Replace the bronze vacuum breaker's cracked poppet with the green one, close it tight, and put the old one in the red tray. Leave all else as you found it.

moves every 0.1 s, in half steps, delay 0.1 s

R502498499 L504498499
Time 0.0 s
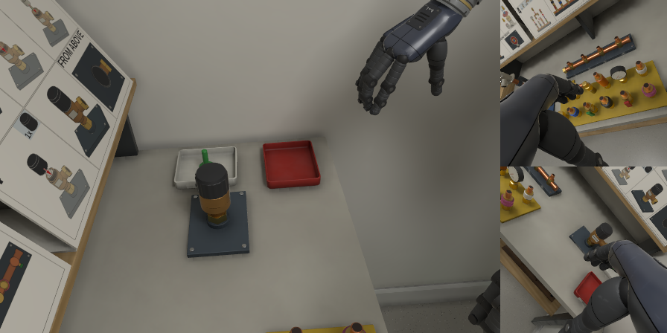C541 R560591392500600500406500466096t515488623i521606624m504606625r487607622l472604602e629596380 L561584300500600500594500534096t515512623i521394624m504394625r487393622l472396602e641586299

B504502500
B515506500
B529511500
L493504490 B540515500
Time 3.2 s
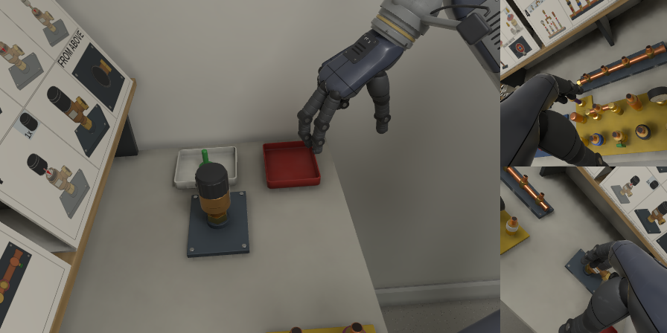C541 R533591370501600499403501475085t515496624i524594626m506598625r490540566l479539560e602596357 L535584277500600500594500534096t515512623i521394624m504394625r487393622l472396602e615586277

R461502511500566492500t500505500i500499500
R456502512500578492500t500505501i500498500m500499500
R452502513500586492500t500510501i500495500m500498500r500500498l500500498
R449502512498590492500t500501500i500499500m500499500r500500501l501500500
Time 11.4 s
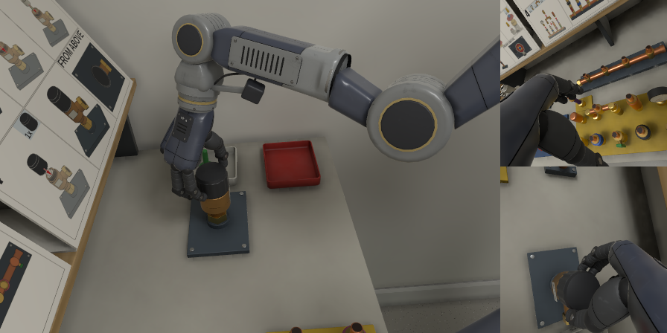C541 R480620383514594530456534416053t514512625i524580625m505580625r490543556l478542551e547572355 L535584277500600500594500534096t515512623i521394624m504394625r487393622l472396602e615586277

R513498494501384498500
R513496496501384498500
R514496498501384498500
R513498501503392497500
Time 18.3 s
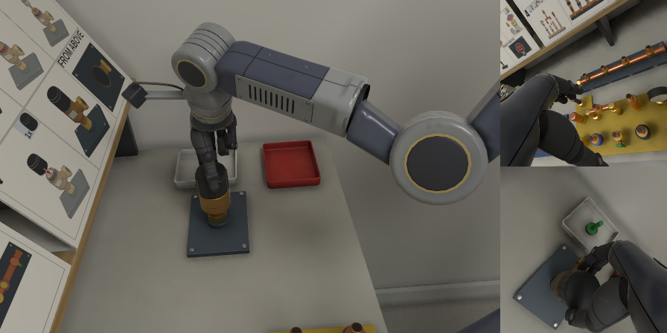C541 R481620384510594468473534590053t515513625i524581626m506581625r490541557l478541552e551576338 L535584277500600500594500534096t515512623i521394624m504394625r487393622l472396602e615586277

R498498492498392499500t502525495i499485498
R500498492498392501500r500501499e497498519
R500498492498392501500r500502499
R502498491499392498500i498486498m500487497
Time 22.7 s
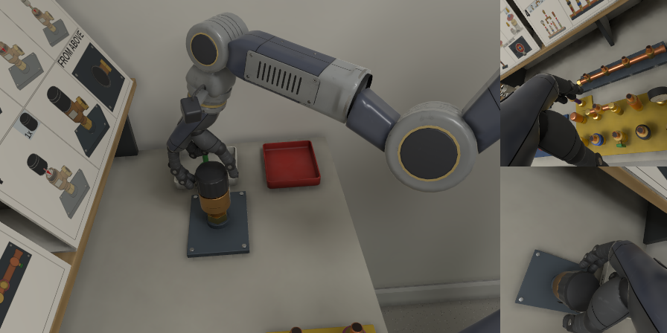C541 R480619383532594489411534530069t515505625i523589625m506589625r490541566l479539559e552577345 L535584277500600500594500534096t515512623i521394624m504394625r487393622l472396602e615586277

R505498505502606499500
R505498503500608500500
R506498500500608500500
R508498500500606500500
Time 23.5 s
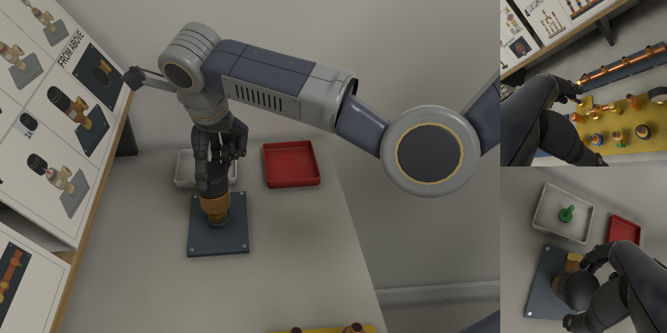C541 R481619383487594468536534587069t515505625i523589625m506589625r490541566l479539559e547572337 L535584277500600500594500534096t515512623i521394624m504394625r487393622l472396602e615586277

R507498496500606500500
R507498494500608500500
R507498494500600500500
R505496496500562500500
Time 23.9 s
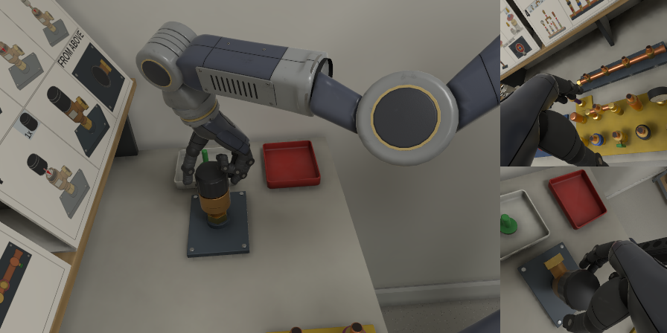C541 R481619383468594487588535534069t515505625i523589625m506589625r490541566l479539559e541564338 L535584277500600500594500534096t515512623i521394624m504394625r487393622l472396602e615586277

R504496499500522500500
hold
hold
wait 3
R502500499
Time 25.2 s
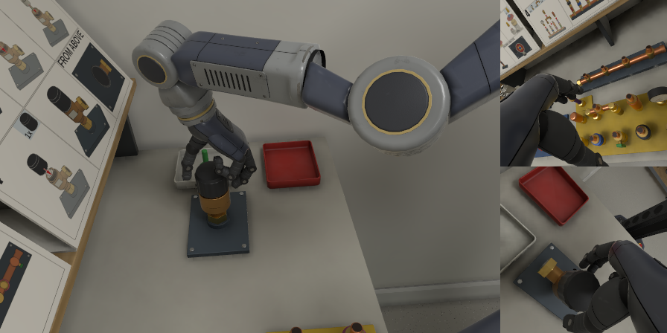C541 R481619383466594493592534517069t515505625i523589625m506589625r490541566l479539559e539562340 L535584277500600500594500534096t515512623i521394624m504394625r487393622l472396602e615586277

Rt500511500i500489500m500488500e495492497
R502496499500496500500t500501500i500501500m500500499
R501496498500492500500t501513499i499496500m500496499r500500498l500500499
R502498499501486502500t502525496i499489499m500490497r500500497l500500497
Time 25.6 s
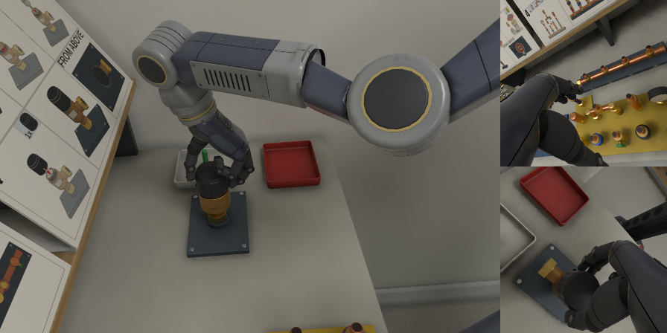C541 R481619383467594493592534519056t515511625i524582626m506582626r490541566l479539559e538561339 L535584277500600500594500534096t515512623i521394624m504394625r487393622l472396602e615586277

R502498501501466502500t502529494i499485498m500486496
R503498503500442500500i499485498r500500497
R501496504500420500500t501531493i499481497m500482496r500500497l501501498
R499496504501402502500l501501498
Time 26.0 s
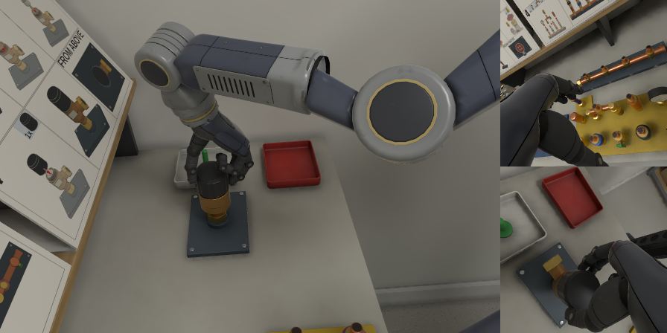C541 R481619383470594484584534542053t516514624i524582625m506581625r490540563l479539557e540564338 L534584277500600500594500534096t515512623i521394624m504394625r487393622l472396602e615586277

R497496503501394502500r500500497l501501498
R496496501501392502500i498483497m500483496l500500498
R496496501498392501500t501530493m500484496r500501497l500500498
R496496499498392501500t501529494i498484498m500485497l500500498
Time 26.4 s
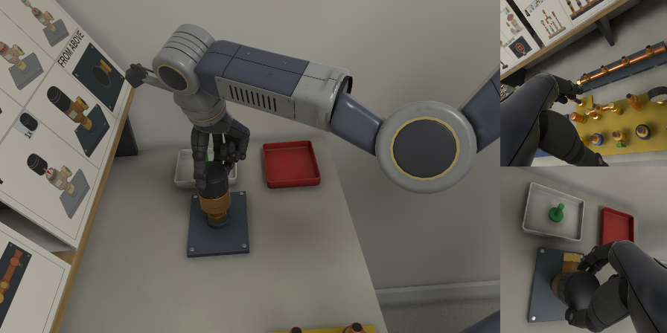C541 R481619383493594467521533592053t515513625i524581625m506581625r490540559l479540554e548573337 L535584277500600500594500534096t515512623i521394624m504394625r487393622l472396602e615586277

R495496497498392501500t501528494i499485498r500501498l500501498
R497496497498392501500t502527494r499501498
R497496497498394501500m500486497
R498496494498394501500t502527495i499486498r500501499l500501499
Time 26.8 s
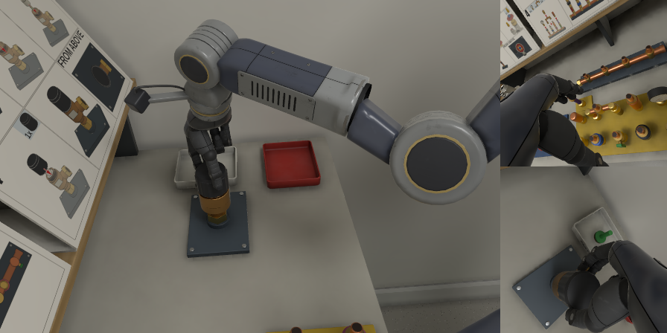C541 R480619383517594471455534583053t514513625i524581625m506581625r490542557l479541552e551577339 L535584277500600500594500534096t515512623i521394624m504394625r487393622l472396602e615586277

R498496492498392501500e495496520
R500496492498392501500t501526495r500501499
R500496492498392499500
R502496491499392498500i499487498m501487497
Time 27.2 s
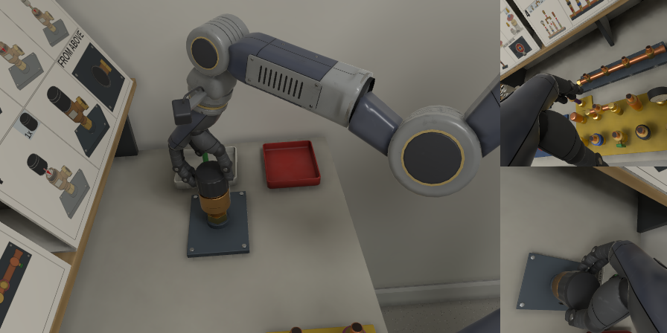C541 R480619383533594492409534524053t515513625i524580625m506581625r490543556l478542551e552578344 L535584277500600500594500534096t515512623i521394624m504394625r487393622l472396602e615586277

R504496493499392498500t502526495
R504496493499392498500
R506496492499394498500
R509496493499394498500
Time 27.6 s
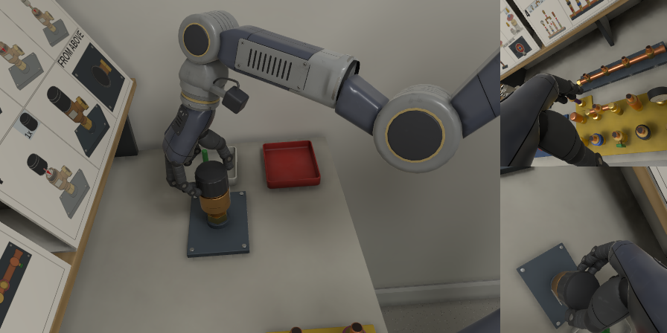C541 R480619383526594522426534442053t515512625i524580625m507580625r490543556l478542551e548573353 L535584277500600500594500534096t515512623i521394624m504394625r487393622l472396602e615586277

R509496495499392498500
R509496495500392500500
R510496497502392499500t501528495
R510496499502394499500
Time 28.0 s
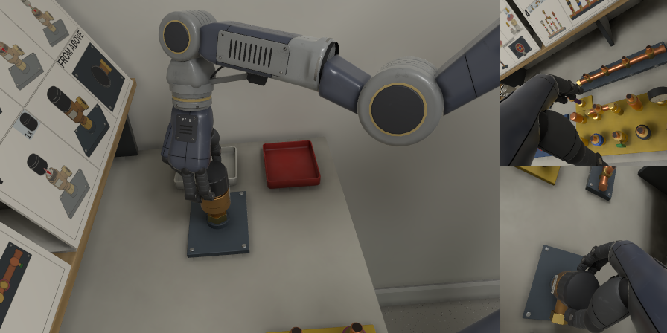C541 R480619383506594533483534407053t516512625i525580625m507580625r490543556l478542551e546569357 L534584277500600500594500534096t515512623i521394624m504394625r487393622l472396602e615586277

R511496501502394499500
R509496502502400499500
R506496500502438499500
hold
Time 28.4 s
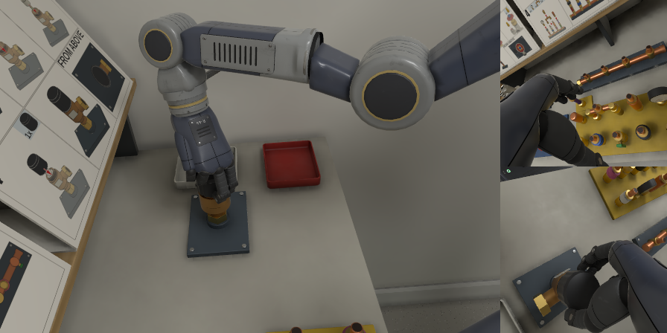C541 R481619383480594527554534423053t516512625i525580625m507581625r490543556l478542551e543565361 L534584277500600500594500534096t515512623i521394624m504394625r487393622l472396602e615586277

hold
R502496499502500501500
hold
Rt500521497i498490499m500490498
R504496499501502502500t500507500i499496500m500496500
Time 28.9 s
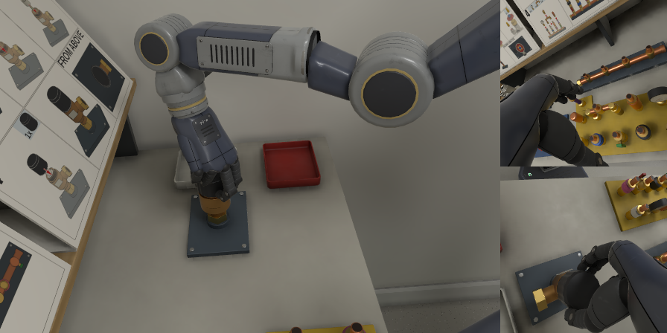C541 R481619383478594526561534429053t516512625i525581625m507581625r490543556l478542551e543565361 L535584277500600500594500534096t515512623i521394624m504394625r487393622l472396602e615586277

R502496499501504502500t500499500i500501500m500501500
R501496498502508499500t500498500i500502500m500502500
R501496498502516499500t501497500i500503500m500503500
R501498498500534500500t501496500i500504500m500504500e498498492
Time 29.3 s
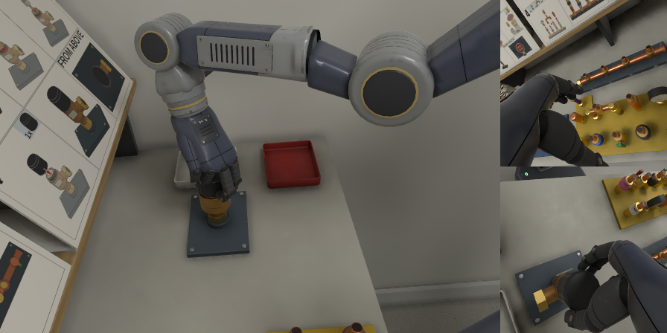C541 R481619383480594527558534426058t515510625i525583625m507583625r490543556l478542551e543564361 L535584277500600500594500534096t515512623i521394624m504394625r487393622l472396602e615586277

R501500498498558501500t500494500i500506500m500506500r500498504l500498504
R499498496498584501500t500496500i500503500m500504500r500499504l500499503
R497498497496604501500i499501500m500501500r500498507l501498506
R496496499496612501500t500500499l500499503
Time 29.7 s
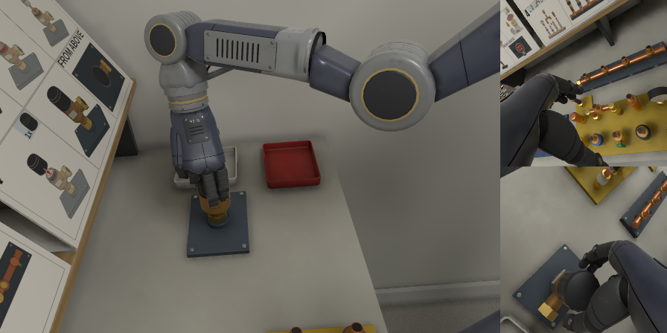C541 R480619383495595532513533406068t515505625i525588625m507588625r490541559l478541554e543566360 L535584277500600500594500534096t515512623i521394624m504394625r487393622l472396602e615586277

R498498501496614501500t500501500r500500504l500500503
R498498501496616501500r500500502l500500502
R499498502497616503500r500500502
R499498504497614505500r500500502e525532456
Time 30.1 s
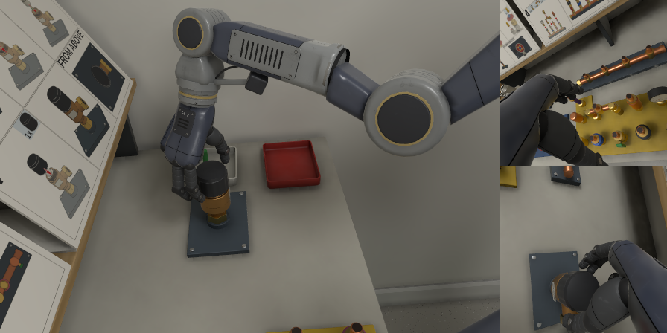C541 R480619383522596519428529437067t515506625i524588625m507588625r490541564l478540558e549574353 L535584277500600500594500534096t515512623i521394624m504394625r487393622l472396602e615586277

R501498504499614504500r500500502l501500501
R503496503499614504500
R503496503499614504500
R503498503501614504500l500499501
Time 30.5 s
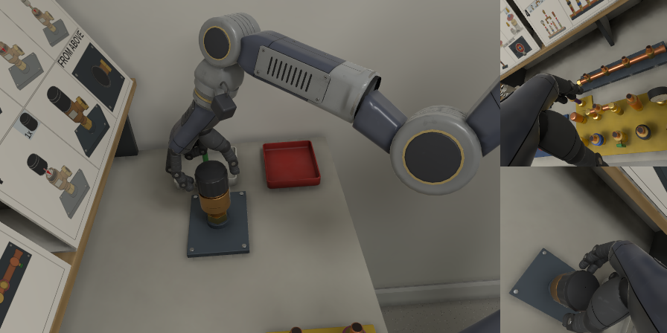C541 R480618383526597499404526504067t515506625i524588625m507588625r490541566l479540559e554579345 L535584277500600500594500534096t515512623i521394624m504394625r487393622l472396602e615586277

R505498503503616503500
R506498500503616503500
R506498498503614503500
R504498499504614501500
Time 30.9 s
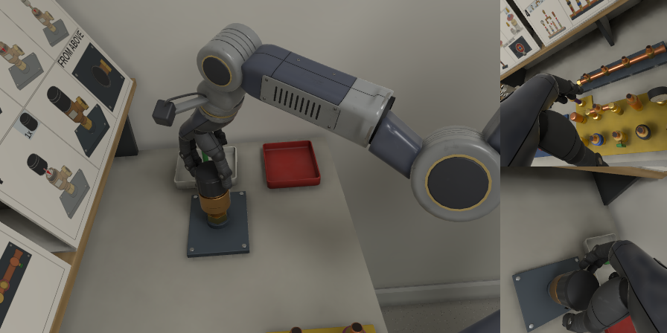C541 R481619383513597481441523578067t515506625i524588625m507588625r490541566l479539560e557581337 L535584277500600500594500534096t515512623i521394624m504394625r487393622l472396602e615586277

R506498498504616499500
R505498496504616499500
R505498496506614498500
R506496498505614496500
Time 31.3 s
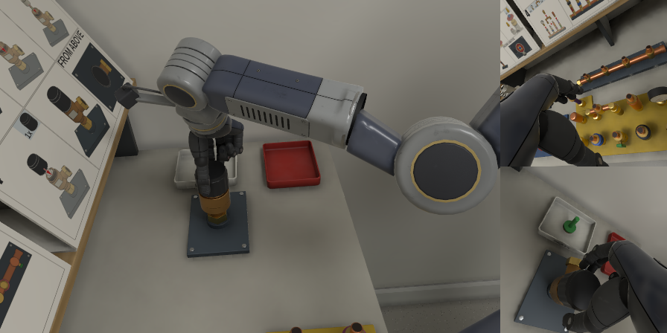C541 R481619383493598482533520592067t515506625i524588625m507588625r490541566l479539560e547572334 L535584277500600500594500534096t515512623i521394624m504394625r487393622l472396602e615586277

R505496496503608497500
R505496496501566498500
R504496499502522499500
R504496499
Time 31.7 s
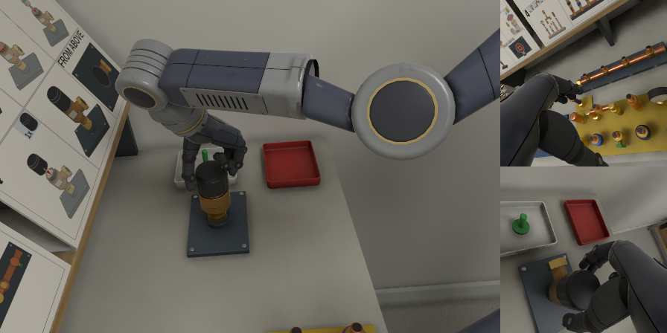C541 R481619383487599489574517565067t515506625i524588625m507588625r490541566l479539560e539562339 L534584277500600500594500534096t515512623i521394624m504394625r487393622l472396602e615586277

hold
hold
hold
Rt500507500i500491500m500492500
Rt500510500i500488500m500488500
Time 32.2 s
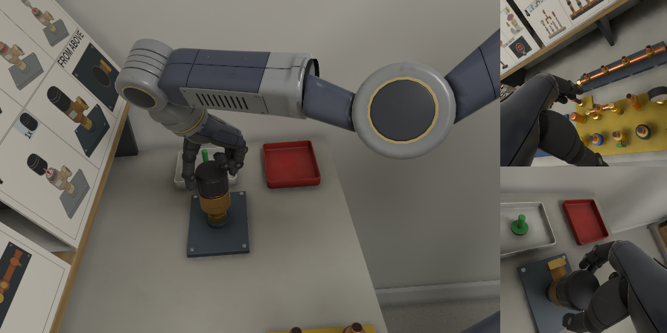C541 R481618383487599489575517564067t515506625i524588625m507588625r490541566l479539560e539562339 L535584277500600500594500534096t515512623i521394624m504394625r487393622l472396602e615586277

R504498499500498500500t500510500i500488500m500488500
R503498497500496500500t499504500i500499500m499500500
R501498498500492500500t500509499i499496500m499496499r500500498l500501499
R501498498500484500500t501522496i499490498m499490497r500500497l501500497
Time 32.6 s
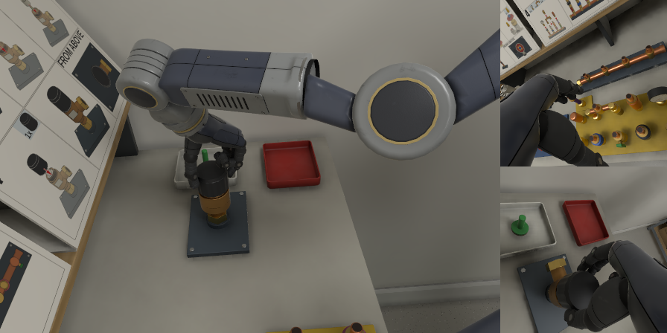C541 R481619383487599489573517566053t516512625i524580626m506581626r490541566l479539560e539562339 L535584277500600500594500534096t515512623i521394624m504394625r487393622l472396602e615586277

R501498498500464500500t501530493i499484497m500485495
R502498499498442501500m500485496r500500497l501501497e526534474
R500496500498416501500t501531493i498481497m500482496r500500497l501501497
R500496500501396502500t501531492
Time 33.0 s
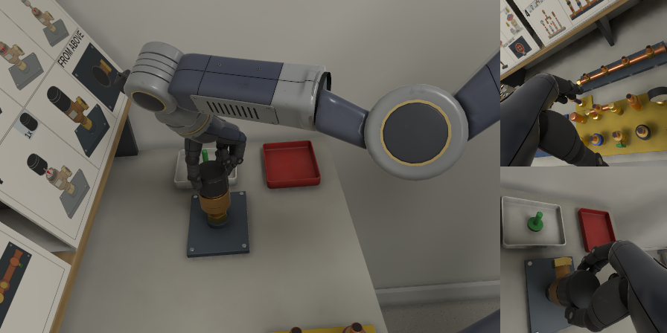C541 R481619383492598484547518587050t516515624i524579625m506579625r490540563l479540556e545570334 L535584277500600500594500534096t515512623i521394624m504394625r487393622l472396602e615586277

R499496498501386502500r500500497l500500498
R499498496500382500500l500500498
R499498496500382500500t500530493i499483497m500484496r500501497l500500498
R501496496498384501500
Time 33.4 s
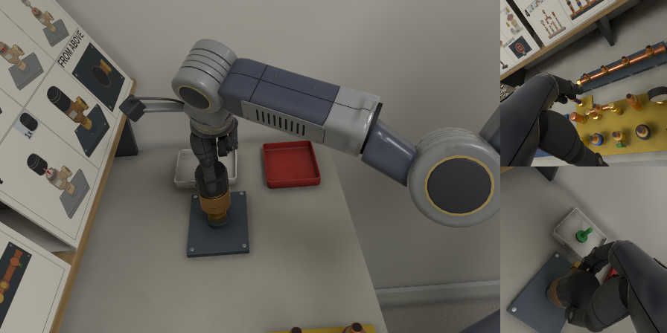C541 R480619383505599484474517595049t516514624i523579625m506579625r490540560l479540554e555579333 L535584277500600500594500534096t515512623i521394624m504394625r487393622l472396602e615586277

R501498496498384501500t500528494i499484497m501485496r500501498l500501498
R501498496500382500500t500526494r499501498
R501496496500382500500t500526495i498485498m500486497
R503496495498384499500t501525495i498486498l500501499
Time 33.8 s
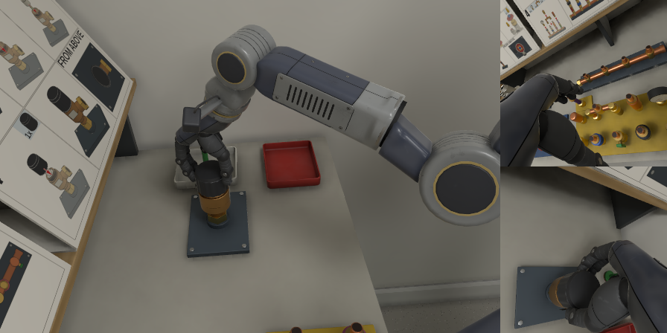C541 R480618383516599494410517540050t515514624i524578625m506579625r490541557l479541551e560584339 L535584277500600500594500534096t515512623i521394624m504394625r487393622l472396602e615586277

R503496495498384499500r500501499
R503494497500382500500i499487498m500487497e459462553
R505494496500382500500
R505492496500384500500
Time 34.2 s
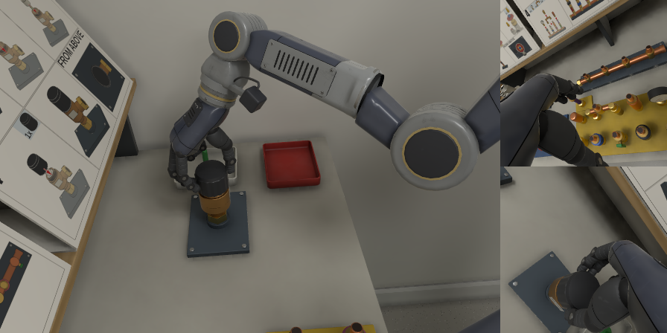C541 R480618383514598510418517445050t516513625i524578625m506578625r490543556l478542551e552577352 L535584277500600500594500534096t515512623i521394624m504394625r487393622l472396602e615586277

R506492498499384498500
R506492498499390498500
R506494498499432498500
R506496500500478500500t501527495i498486498
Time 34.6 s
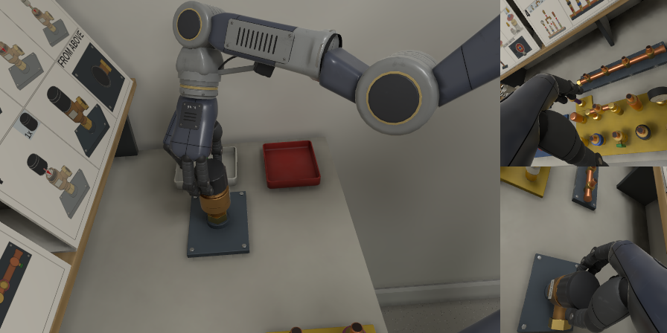C541 R480618383504598517478517404050t515513624i524578625m506578625r490543556l478542551e545567362 L535584277500600500594500534096t515512623i521394624m504394625r487393622l472396602e615586277

hold
R504496499500500500500
hold
hold
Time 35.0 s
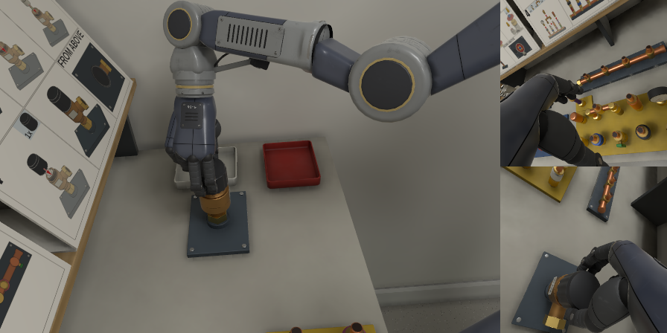C541 R481617383502598517488517402050t515513624i524578626m506579625r490543556l478542551e544565363 L535584277500600500594500534096t515512623i521394624m504394625r487393622l472396602e615586277

R501484498500502500500
R503468497500506500500
R506454490500510500500
R510450476500514500500
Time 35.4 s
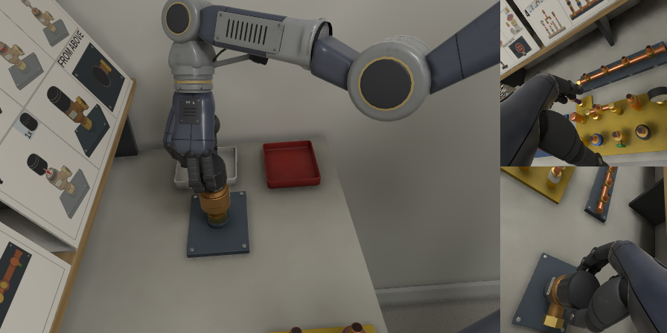C541 R480614383503598517486517403050t514513624i524578626m506579625r490543556l478542551e544565363 L534584277500600500594500534096t515512623i521394624m504394625r487393622l472396602e615586277

R516476454500528500500
R525512433500542500500
R531532419500546500500e551566423
R532538414500546500500
